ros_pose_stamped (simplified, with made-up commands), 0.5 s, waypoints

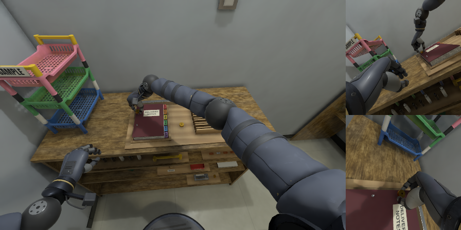R 661 108 70, 0 0 -100, 54 84 -1, 10, tips 16 29 124, 15 63 125, 7 45 63, -10 43 56, -22 42 51. L 406 248 102, 55 -14 -82, -83 4 -56, 8, tips 15 -35 124, 21 -58 126, 4 -58 125, -12 -59 122, -28 -61 109. Base. Head -8 48. Camera 128 -10 612, 66 -9 -75, -13 -99 0
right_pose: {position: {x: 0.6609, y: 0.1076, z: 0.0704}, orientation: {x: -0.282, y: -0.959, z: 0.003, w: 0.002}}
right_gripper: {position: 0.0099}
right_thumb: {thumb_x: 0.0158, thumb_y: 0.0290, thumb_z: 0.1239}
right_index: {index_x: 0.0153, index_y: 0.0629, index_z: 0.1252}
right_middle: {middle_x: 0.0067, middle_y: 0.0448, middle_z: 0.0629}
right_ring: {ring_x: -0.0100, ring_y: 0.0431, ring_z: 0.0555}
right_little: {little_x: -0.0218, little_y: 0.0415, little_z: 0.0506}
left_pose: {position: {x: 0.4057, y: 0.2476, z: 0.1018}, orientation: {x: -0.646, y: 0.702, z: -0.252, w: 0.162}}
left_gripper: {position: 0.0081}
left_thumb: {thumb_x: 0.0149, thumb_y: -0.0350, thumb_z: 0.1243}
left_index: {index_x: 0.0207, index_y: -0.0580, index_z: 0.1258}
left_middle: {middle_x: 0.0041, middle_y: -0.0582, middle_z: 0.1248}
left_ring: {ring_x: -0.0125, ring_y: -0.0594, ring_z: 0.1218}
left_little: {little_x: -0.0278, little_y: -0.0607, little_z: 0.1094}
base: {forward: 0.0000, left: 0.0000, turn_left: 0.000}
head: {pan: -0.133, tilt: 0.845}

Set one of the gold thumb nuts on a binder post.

right_pose: {position: {x: 0.6611, y: 0.1084, z: 0.0639}, orientation: {x: -0.282, y: -0.959, z: 0.002, w: 0.001}}
right_gripper: {position: 0.0000}
right_thumb: {thumb_x: 0.0162, thumb_y: 0.0432, thumb_z: 0.1198}
right_index: {index_x: 0.0172, index_y: 0.0490, index_z: 0.1206}
right_middle: {middle_x: 0.0066, middle_y: 0.0443, middle_z: 0.0636}
right_ring: {ring_x: -0.0101, ring_y: 0.0434, ring_z: 0.0553}
right_little: {little_x: -0.0214, little_y: 0.0415, little_z: 0.0506}
left_pose: {position: {x: 0.4056, y: 0.2475, z: 0.1018}, orientation: {x: -0.643, y: 0.706, z: -0.252, w: 0.160}}
left_thumb: {thumb_x: 0.0148, thumb_y: -0.0354, thumb_z: 0.1242}
left_index: {index_x: 0.0210, index_y: -0.0571, index_z: 0.1250}
left_middle: {middle_x: 0.0041, middle_y: -0.0581, middle_z: 0.1252}
left_ring: {ring_x: -0.0125, ring_y: -0.0600, ring_z: 0.1217}
left_little: {little_x: -0.0277, little_y: -0.0607, little_z: 0.1094}
base: {forward: -0.0001, left: 0.0000, turn_left: 0.000}
head: {pan: -0.132, tilt: 0.842}
